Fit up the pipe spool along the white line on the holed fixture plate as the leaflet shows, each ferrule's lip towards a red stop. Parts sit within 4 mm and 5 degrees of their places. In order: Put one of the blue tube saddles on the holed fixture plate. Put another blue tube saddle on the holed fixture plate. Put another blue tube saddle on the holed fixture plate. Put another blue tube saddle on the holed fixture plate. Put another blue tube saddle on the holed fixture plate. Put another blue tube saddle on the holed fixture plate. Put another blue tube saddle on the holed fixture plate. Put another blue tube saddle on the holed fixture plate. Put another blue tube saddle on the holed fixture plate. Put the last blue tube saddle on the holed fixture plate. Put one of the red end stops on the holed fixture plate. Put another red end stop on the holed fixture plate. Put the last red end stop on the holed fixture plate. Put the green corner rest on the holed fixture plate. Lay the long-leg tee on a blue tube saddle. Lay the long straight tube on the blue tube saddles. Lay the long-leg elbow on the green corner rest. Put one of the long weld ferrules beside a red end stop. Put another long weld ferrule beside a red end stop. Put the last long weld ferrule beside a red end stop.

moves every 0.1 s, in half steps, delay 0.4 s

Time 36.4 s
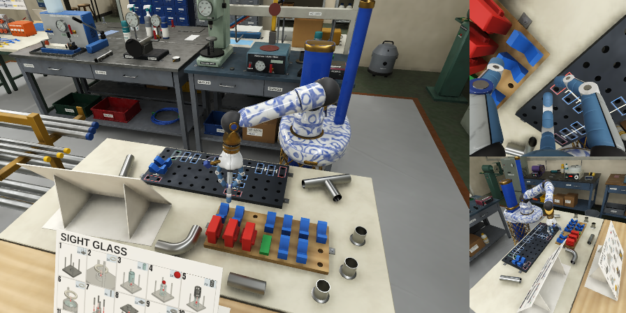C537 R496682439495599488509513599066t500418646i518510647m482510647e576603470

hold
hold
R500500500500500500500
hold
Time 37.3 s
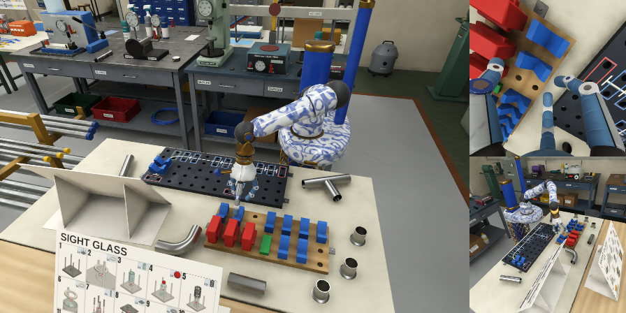C537 R504686431496598483526517595067t500417646i518510647m482510647e581604468

R499526497
R499526497e497518492
R499526497e497518492
R500524496e496516494
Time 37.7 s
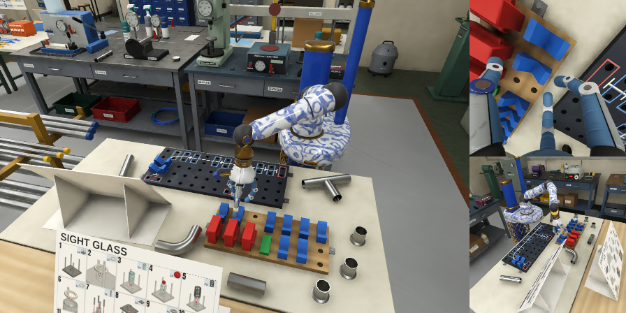C537 R503690431497599484526517595068t500416646i518510647m482510647e580606467

R499522497e496512495
R501518498e497508496
R500508500e499504497
hold
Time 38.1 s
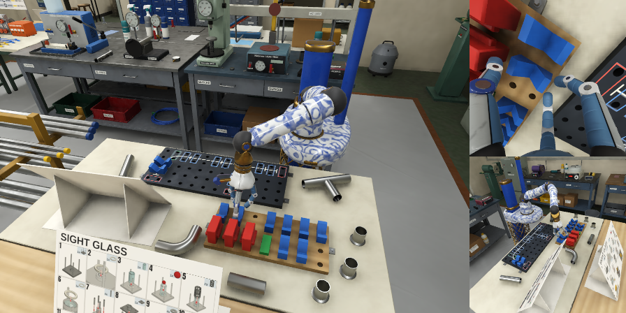C537 R503696430497599484526517595067t500416646i518510647m482510647e579610466

hold
hold
Rt500503500i495497501m505497501
hold
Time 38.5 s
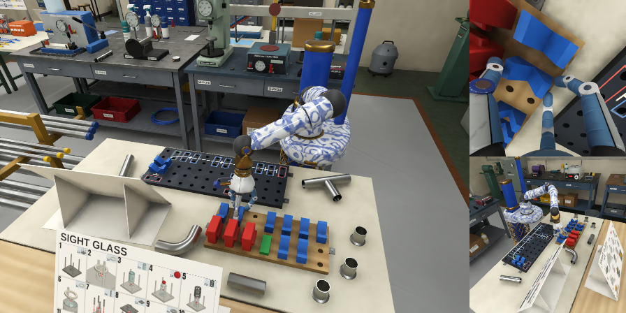C537 R503698430496599484526517595067t500416646i518510647m482510647e579611465

Rt500504500
Rt500506500i494497499m505497500
Rt500506500i494496499m505497500
Rt500507500i494496499m505496499
Rt500510501i494495498m506495498
Rt500514502i492493496
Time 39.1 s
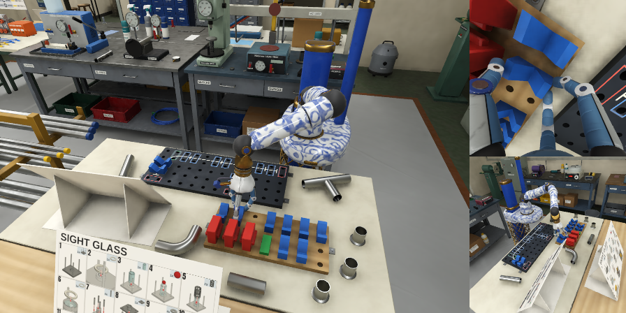C537 R503698430496599484526517595059t500420646i514508648m486508648e579611466

Rt500516503i492491494
Rt500515504i494490495
R500502500
hold
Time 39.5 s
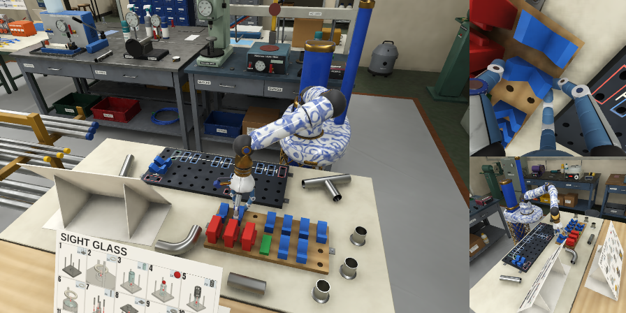C537 R503698430497599484526517595052t500423644i510507648m489507649e579611466

R500500500
R500492500
R499480502
R499466502
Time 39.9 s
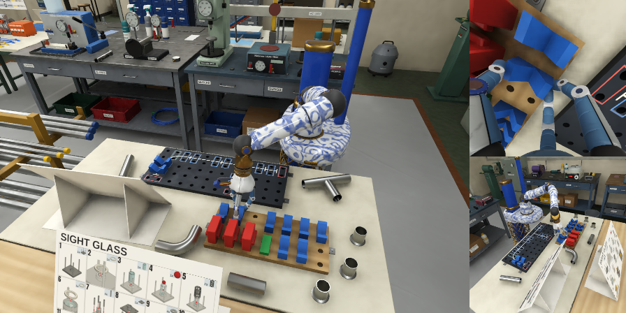C537 R503698430496599484526517595051t500424645i508508648m489508649e579611466

R500458500
R502456501
R500462500
R500476500
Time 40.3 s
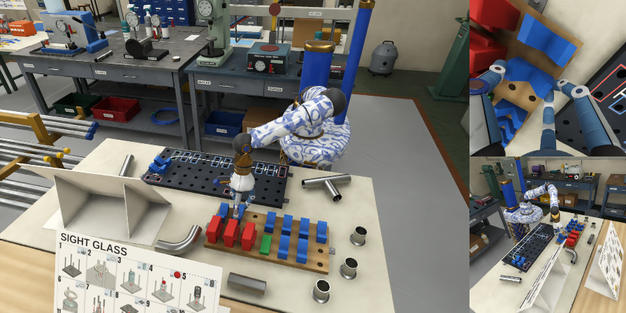C537 R503694430496599483526517595051t500424645i508508648m490508649e579609466

hold
hold
hold
R489486517
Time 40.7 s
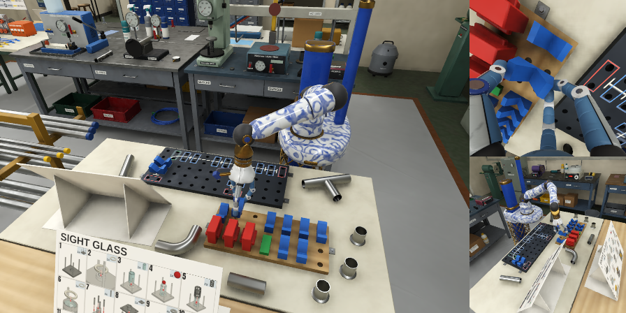C537 R503686430496599484526517595051t500425646i508508648m490509649e580605468

R476472537e489486508
R462470561
R449480577501500498500
R442486587
R440490591
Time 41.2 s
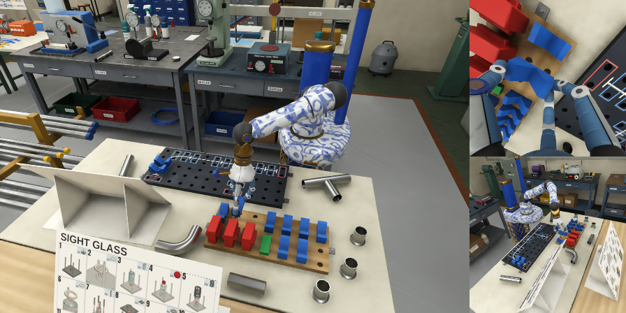C537 R502684432496599484526517595051t500425646i508508648m490509649e579604469

R442492591502500501500e452494514
R442496591
R443498590503500499500
R442498591503500499500
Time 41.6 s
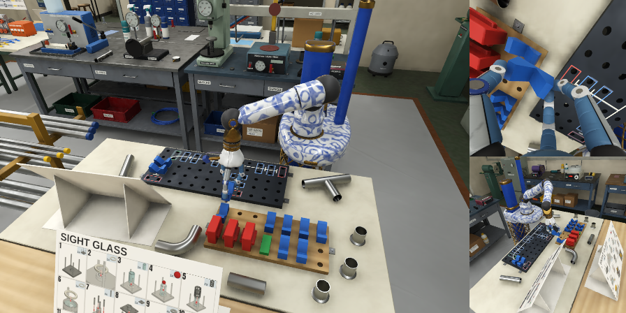C537 R491680448497599483526517595051t500425646i508508648m490509649e570599473

R440498591
R440500591502500501500
R442504591e438512524
R443506590502500501500
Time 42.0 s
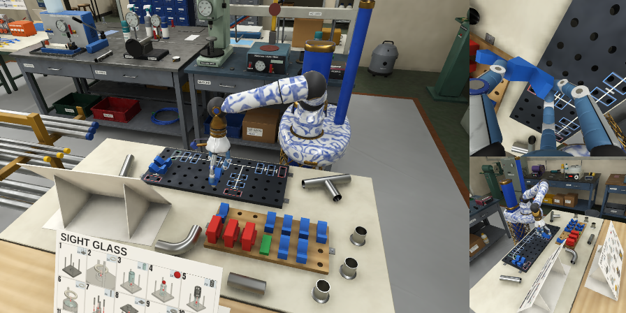C537 R479680468498599484526516595051t500425646i508508648m490509649e558599477

R443508590
R442508591502500501500
R442510591
R444516588502500501500
